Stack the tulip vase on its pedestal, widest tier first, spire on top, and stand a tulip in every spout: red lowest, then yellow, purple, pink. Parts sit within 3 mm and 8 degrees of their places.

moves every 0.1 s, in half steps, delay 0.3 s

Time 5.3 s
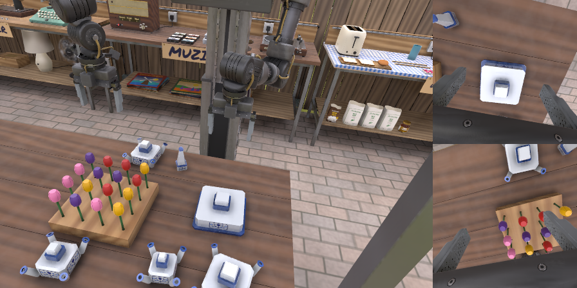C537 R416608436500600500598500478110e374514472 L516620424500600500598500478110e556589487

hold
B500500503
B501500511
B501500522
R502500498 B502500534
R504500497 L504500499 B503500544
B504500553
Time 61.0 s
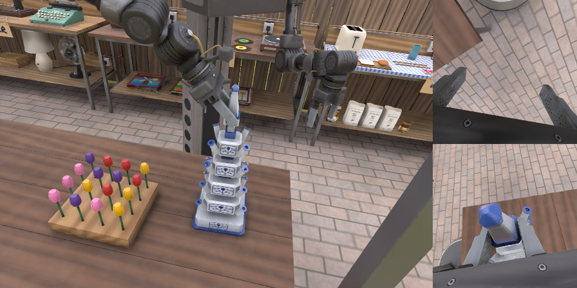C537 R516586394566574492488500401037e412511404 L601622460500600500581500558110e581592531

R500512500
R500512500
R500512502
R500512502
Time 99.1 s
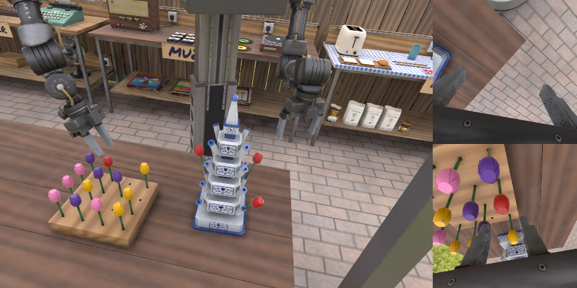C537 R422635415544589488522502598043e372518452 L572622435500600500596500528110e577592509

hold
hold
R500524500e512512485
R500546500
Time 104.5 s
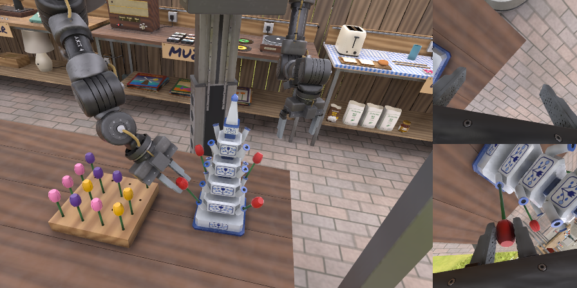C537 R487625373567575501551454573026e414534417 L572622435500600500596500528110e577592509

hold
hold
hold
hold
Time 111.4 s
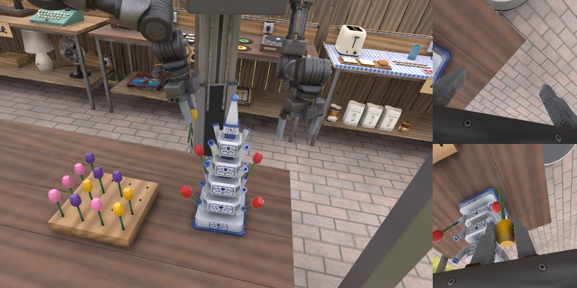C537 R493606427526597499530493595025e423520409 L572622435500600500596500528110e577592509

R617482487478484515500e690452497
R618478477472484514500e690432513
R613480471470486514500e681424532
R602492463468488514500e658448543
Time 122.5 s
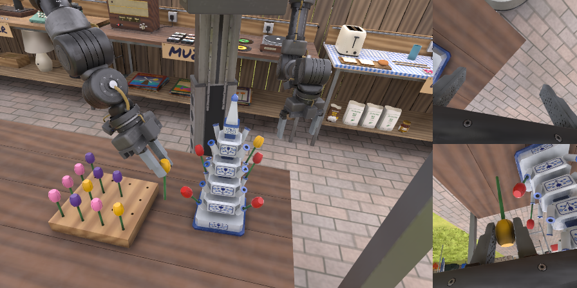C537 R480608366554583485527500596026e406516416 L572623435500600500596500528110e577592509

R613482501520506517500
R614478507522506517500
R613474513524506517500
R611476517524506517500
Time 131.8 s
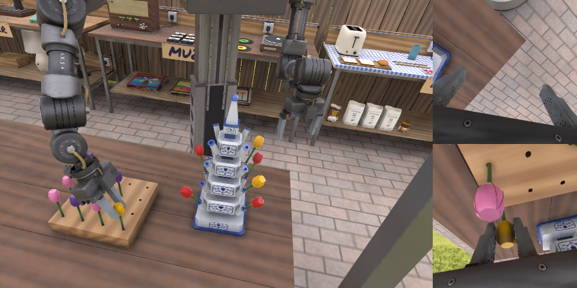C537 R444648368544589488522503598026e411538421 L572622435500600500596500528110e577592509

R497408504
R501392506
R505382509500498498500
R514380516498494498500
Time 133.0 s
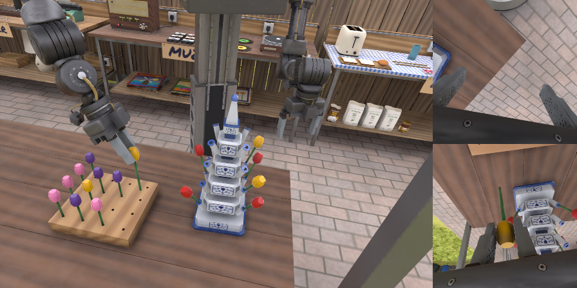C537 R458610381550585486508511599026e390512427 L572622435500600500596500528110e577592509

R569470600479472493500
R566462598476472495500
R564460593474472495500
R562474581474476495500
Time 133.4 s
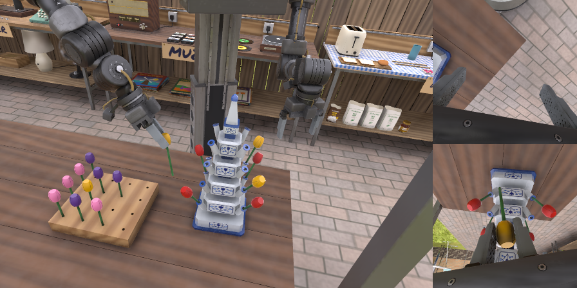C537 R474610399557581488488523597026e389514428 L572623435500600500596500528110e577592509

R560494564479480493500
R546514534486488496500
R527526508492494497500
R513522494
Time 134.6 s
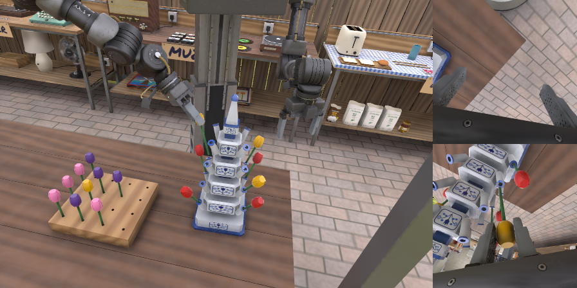C537 R494607420565575484468546583026e394523427 L572622435500600500596500528110e577592509

R502510498502500502500e509498491
R503510496e511500491
R505510495
R505512495
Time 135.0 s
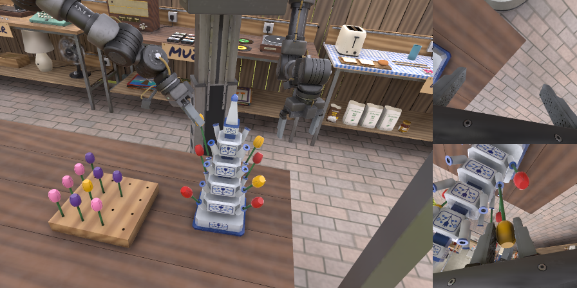C537 R494608420564575484468545583026e394523426 L572622435500600500596500528110e577592509

R503510496
R502506498
hold
hold
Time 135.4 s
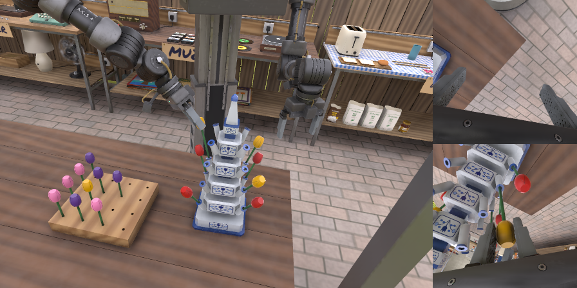C537 R495610419564575485468544584026e396524425 L572623435500600500596500528110e577592509

R500502498
R503510494
R507522491
R510528489
R510528489
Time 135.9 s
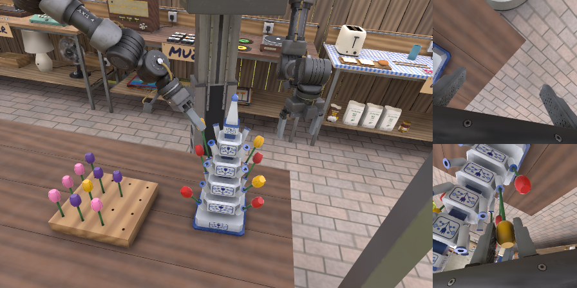C537 R495611419564575485468544584026e396524425 L572622435500600500596500528110e577592509

R507522491
R505516493500500500517
hold
R500504500
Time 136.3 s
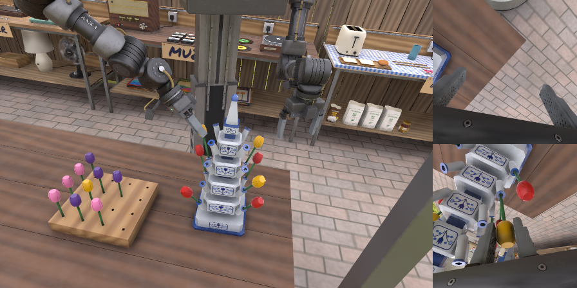C537 R496616417564575485468544584026e399527424 L572622435500600500596500528110e577592509

hold
R498496502
R487478506
R469460508500500502500
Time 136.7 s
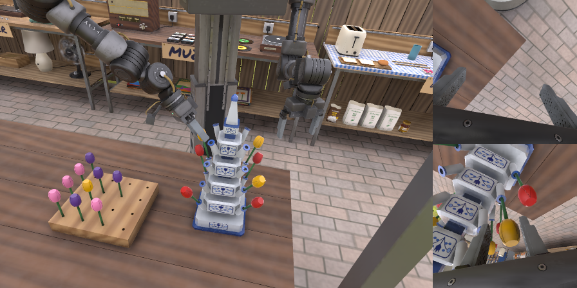C537 R497618416564575485468544584043e400529423 L572622435500600500596500528110e577592509

R438462496499496508500
R412478476496494514500e450444524
R399510456495492520500
R401534442495490524500
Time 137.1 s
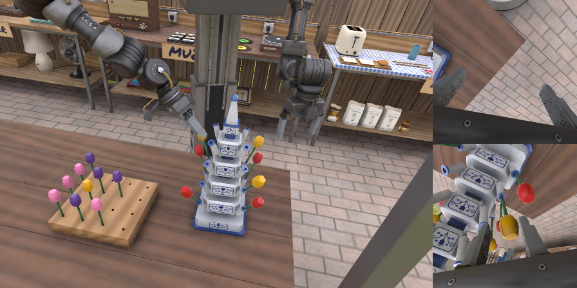C537 R494614417564576485468544584043e397526425 L572623435500600500596500528110e577592509

R399548438497486526500
R397548440499484526500
R392544445501482526500
R389540453504480527500
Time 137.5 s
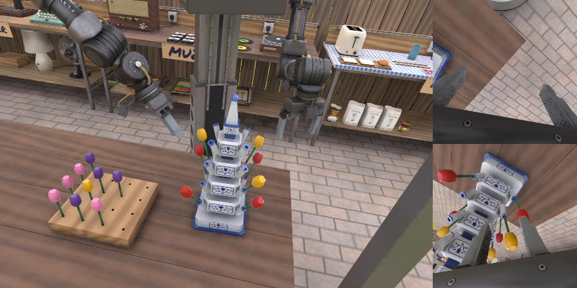C537 R476614410555582486458542581043e389518429 L572622436500600500596500528110e577592509

R384536458506480529500
R384530460508482529500
R380524462510486530500e511502489
R380520464510490528500e514508488
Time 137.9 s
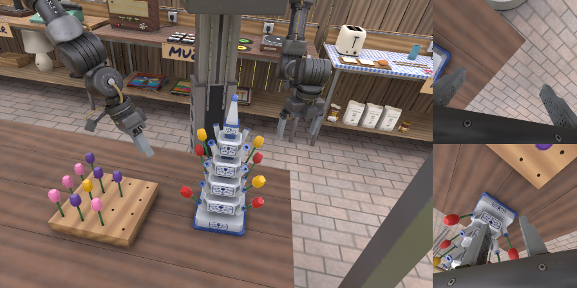C537 R455623399541591492442533575043e389516429 L572622435500600500596500528110e577592509

R385522469511492526500
R397528470511494524500
R430540479508496517500e533534482
R465546487505498511500e530540488
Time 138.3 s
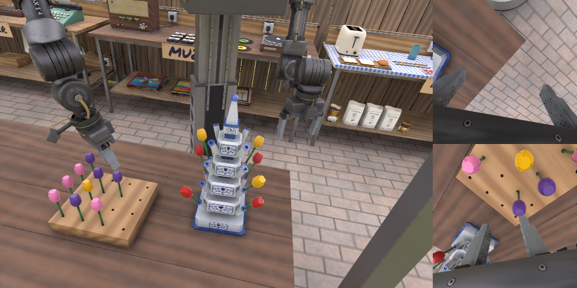C537 R431629392524597502430516570043e391515427 L572623435500600500596500528110e577592509

R488532496e517528494
hold
R500500500
hold
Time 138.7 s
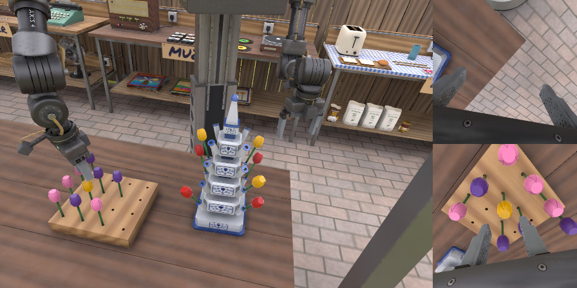C537 R416636388513599508427504568043e397521424 L572622435500600500596500528110e577592509

hold
R502524500498500500500
R502546500496500499500
R502556502
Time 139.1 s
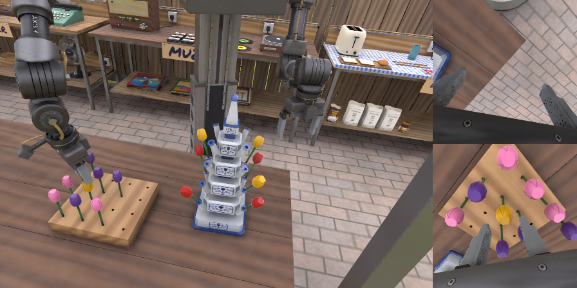C537 R416637388512599508427503568043e397522423 L572622436500600500596500528110e577592509

R502544498
R502526498
R500510500
hold
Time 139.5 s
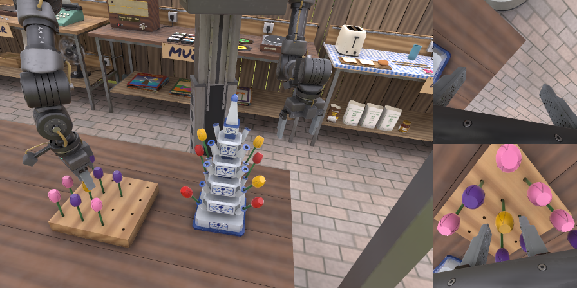C537 R416644388512599507427504568043e400527423 L572622435500600500596500528110e577592509

R500498500498500500479
hold
R500500500
hold
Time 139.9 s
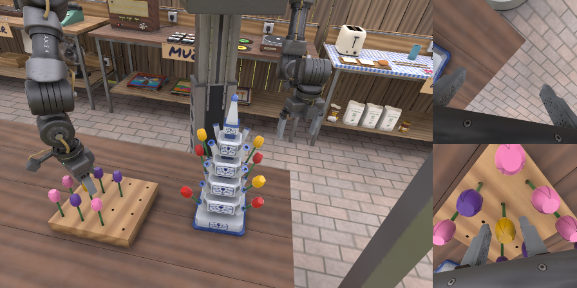C537 R416648388512599507427504568043e402530423 L572622435500600500596500528110e577592509

hold
hold
R500496500502500500494
R500478502
R500456502
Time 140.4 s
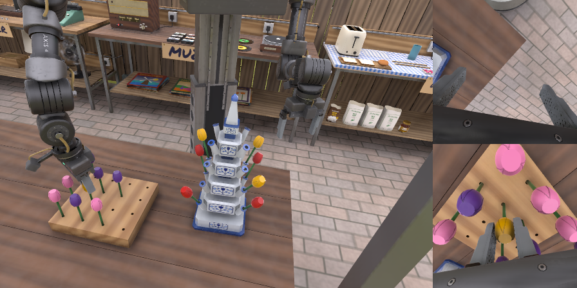C537 R416648387512599506427505568026e401530423 L572622435500600500596500528110e577592509

R497430504
R497410504
R499392504
R505386505
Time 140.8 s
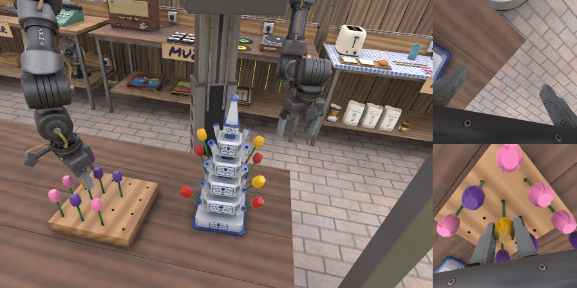C537 R416640388512599506427504568026e398524424 L572623435500600500596500528110e577592509

R516382502504504499500e467434518
R531390498508510497500e487440506
R562422490515518492500
R593460484522524489500
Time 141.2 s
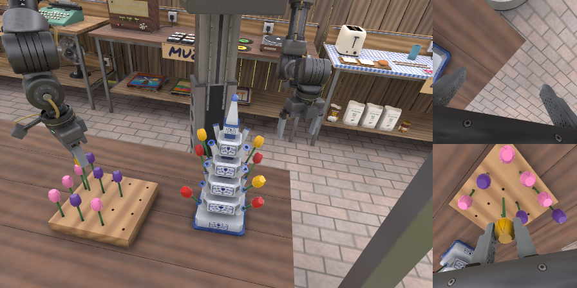C537 R417621388512599506427505568026e390514427 L572622435500600500596500528110e577592509

R616488477524528487500
R623496472524530487500
R623494470524532487500
R621486470524532485500
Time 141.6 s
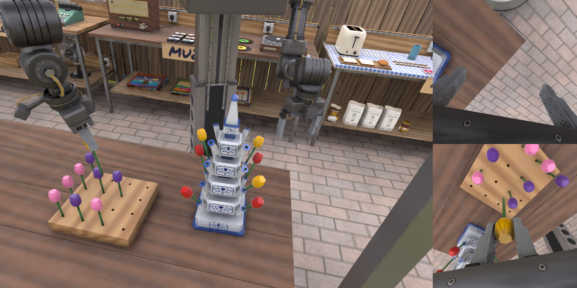C537 R430608386519597514436501577026e392506425 L572622436500600500596500528110e577592509

R619480471524532487500
R619476469524532487500
R621472468524532489500
R617474469521532491500
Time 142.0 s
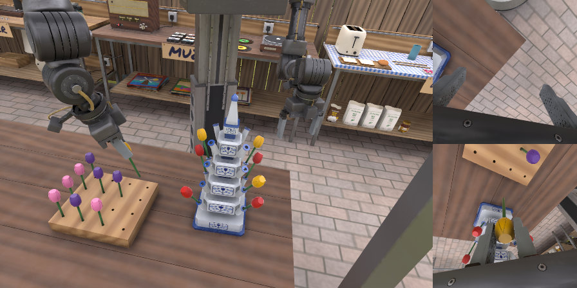C537 R454606380532591525454492588026e407511414 L572622435500600500596500528110e577592509

R608492480517530492500
R592514492513524494500
R560528502509514495500
R533530506
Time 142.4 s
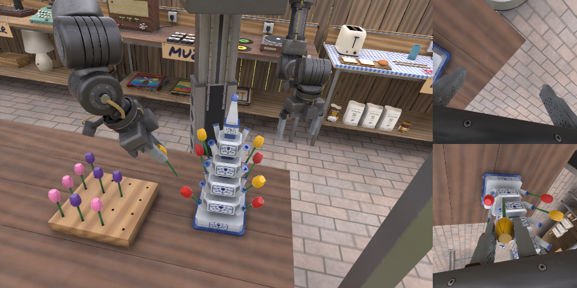C537 R479601373545584530475479595026e427516407 L572623435500600500596500528110e577592509

R513522506500502498500
R505514505
hold
hold
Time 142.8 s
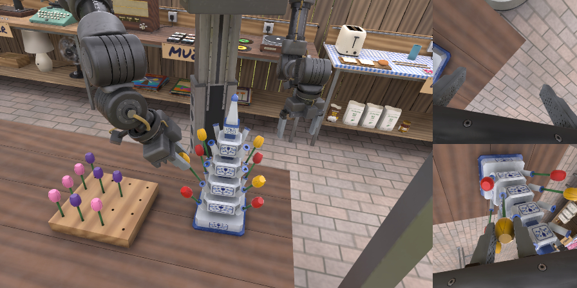C537 R488606374549582530481476595026e433520406 L572622435500600500596500528110e577592509

hold
R500502502
R502504502
R501508504
R503510504e500500500
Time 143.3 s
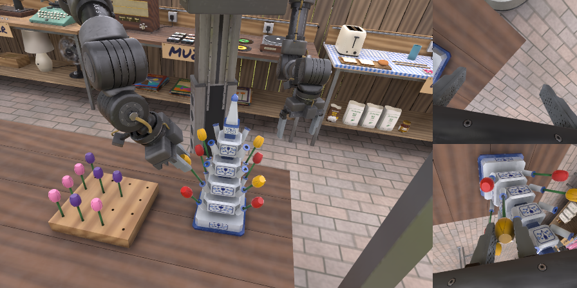C537 R488607374549582530481476595026e433522407 L572622435500600500596500528110e577592509

R505510505
R505510505
R503510504
hold
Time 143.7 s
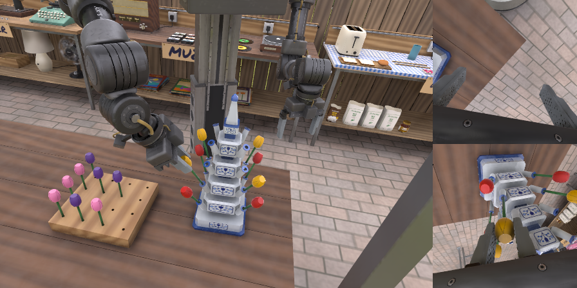C537 R489609375549582530481476595026e433522407 L572622435500600500596500528110e577592509

hold
R500500500
hold
hold
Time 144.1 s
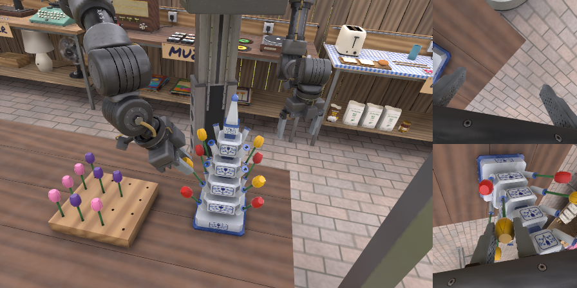C537 R490610375550582530481476595026e433523407 L572622435500600500596500528110e577592509

R504506503
R509518507
R511528510
R513528510
R511524510
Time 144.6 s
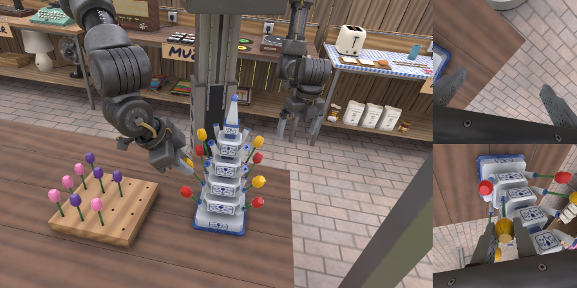C537 R490611376549582530481476595026e433523407 L572622435500600500596500528110e577592509

R509518507500500500517
R504510503
R502504502
hold
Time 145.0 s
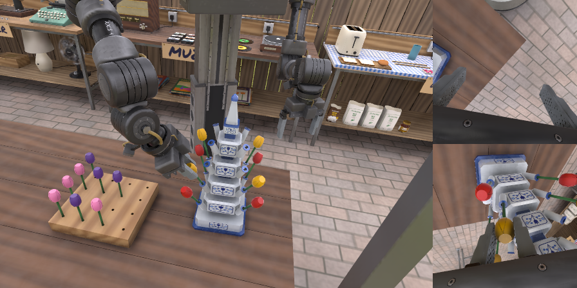C537 R492616377549582530481476595026e435527407 L572623435500600500596500528110e577592509

hold
R493488495
R481468487
R457460488498502500500
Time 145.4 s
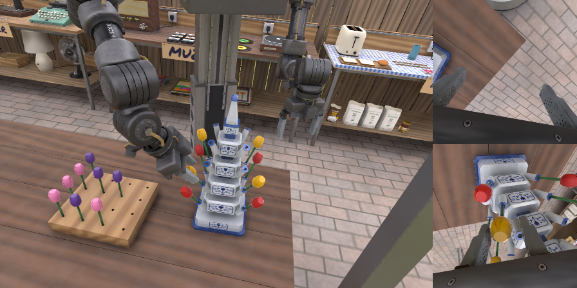C537 R493617378549582530481476595043e436528408 L572622435500600500596500528110e577592509

R430466499494502501500
R409496518492502501500
R403526531490502501500
R406550542490504501500
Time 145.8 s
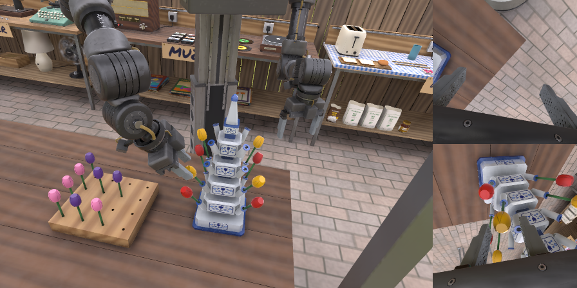C537 R487612376550582529482477596043e432525407 L572623435500600500596500528110e577592509

R407554544488506502500
R407548546486506502500
R405540546483508504500
R403534548483508504500e411494563
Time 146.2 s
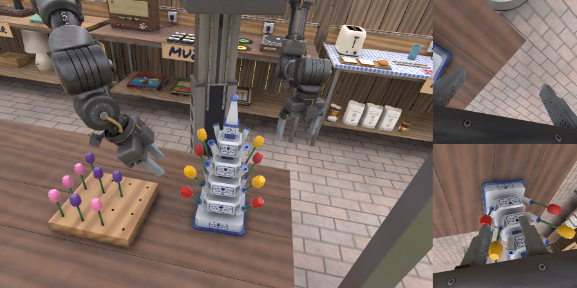C537 R469618382549584522484484597043e413525414 L572622435500600500596500528110e577592509

R399530547483510506500
R402534541483510506500
R411540535485510506500
R436546526489508505500
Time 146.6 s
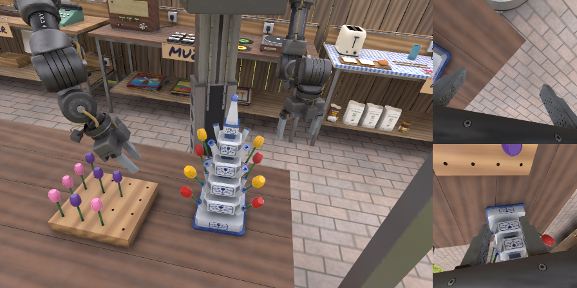C537 R447626393547588508490496599043e390526430 L572622435500600500596500528110e577592509

R466548514494504501500
R490538503
hold
hold
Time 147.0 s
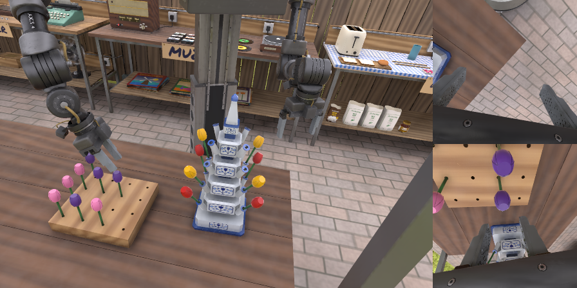C537 R434634398545589499496503600043e383526438 L572622436500600500596500528110e577592509

hold
hold
hold
R502524500
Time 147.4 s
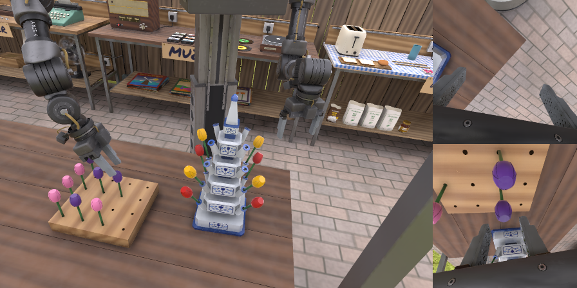C537 R434637398545589499496503600043e384529439 L572623435500600500596500528110e577592509

R502548498500500502500
R502556500
R502546498
R500526500
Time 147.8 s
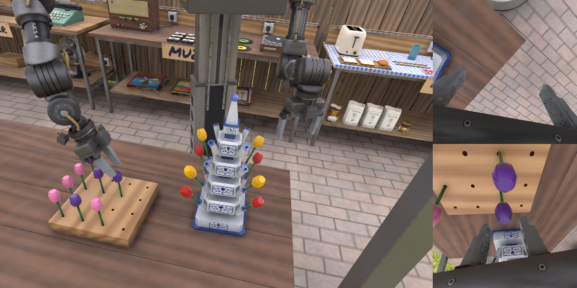C537 R434640398545589499496503600043e385529438 L572622435500600500596500528110e577592509

R500510500
hold
R502500502500500500479
hold
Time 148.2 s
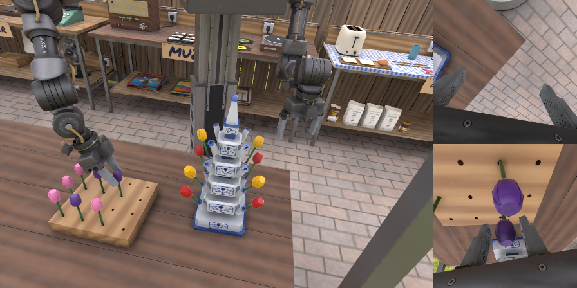C537 R434648398544590499496503600043e389536437 L572622435500600500596500528110e577592509

hold
hold
R500496500
R500478500500500500495
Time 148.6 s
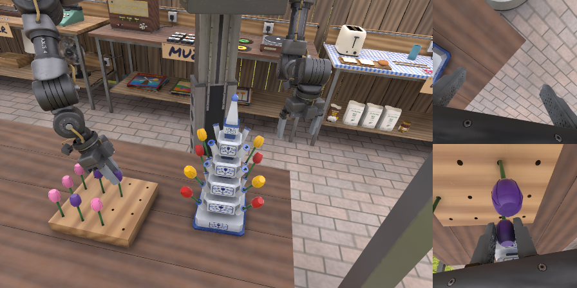C537 R434648398544590499496503600025e389536437 L572622435500600500596500528110e577592509

R500456500
R498430502
R497412504e462440515
R501396506e459432519
R507388507e463434519
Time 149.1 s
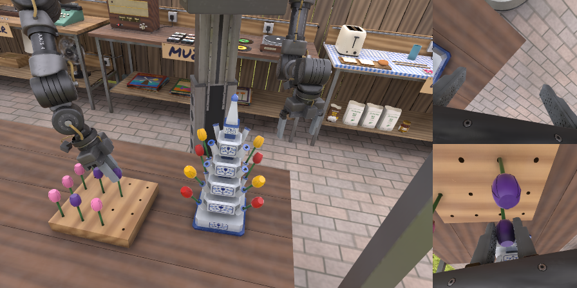C537 R434644398544590499496504600025e387533437 L572623435500600500596500528110e577592509

R517384508502496500500
R529386512504494501500
R546394516506490501500
R564408519508486503500
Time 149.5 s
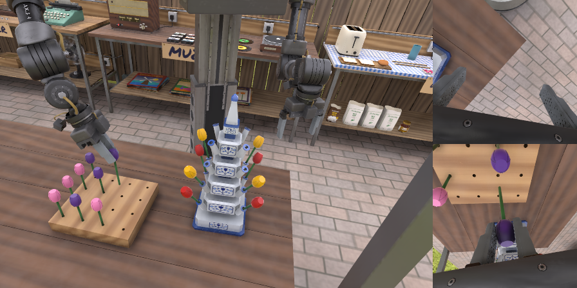C537 R434625399544590498496504600025e379521441 L572622435500600500596500528110e577592509

R586426524508482503500
R602442526509480505500
R609452527507478505500e557496433
R608458524507480507500e568496428
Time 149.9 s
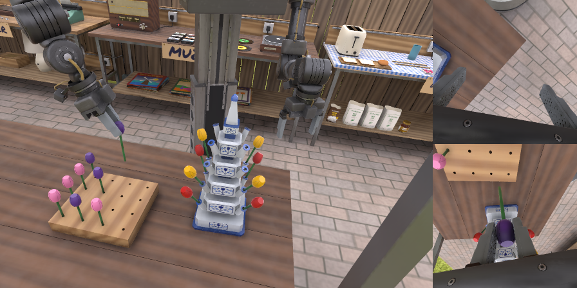C537 R442604402543590503490501599025e377513442 L572622436500600500596500528110e577592509

R607460526505480507500e576494427
R609460527503482508500e586492427
R609462527501482508500e596492428
R610464525499484510500e604488431
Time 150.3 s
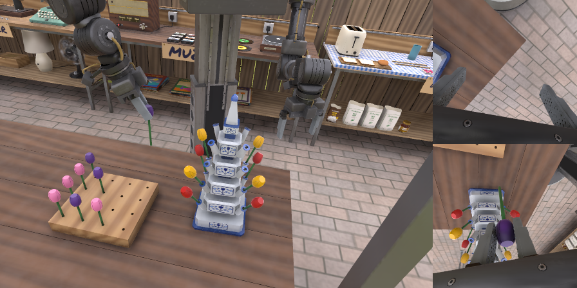C537 R462594407538591513476496597025e387512430 L572623435500600500596500528110e577592509

R610466523497484510500e618484433
R612468521494486511500e627470438
R612470519492490511500e637452444
R610474519488492513500e645434457 Le500502498
